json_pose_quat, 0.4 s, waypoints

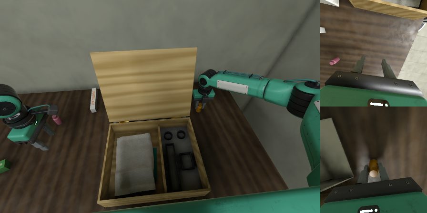R 675 -296 40, 0 0 -100, 0 -100 0, 29. L 429 375 209, 0 0 -100, -100 0 0, 50. Base. Head -6 49. Camera 133 -7 688, 66 -7 -75, -10 -100 0
{"right": {"position": [0.675, -0.296, 0.040], "rotation": [0.000, 1.000, 0.002, -0.002], "gripper": 0.029}, "left": {"position": [0.429, 0.375, 0.209], "rotation": [0.001, 0.705, -0.709, 0.001], "gripper": 0.050}, "base": [0.000, 0.000, 0.000], "head": [-0.099, 0.848]}

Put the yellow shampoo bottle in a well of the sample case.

{"right": {"position": [0.669, -0.296, 0.072], "gripper": 0.027}}
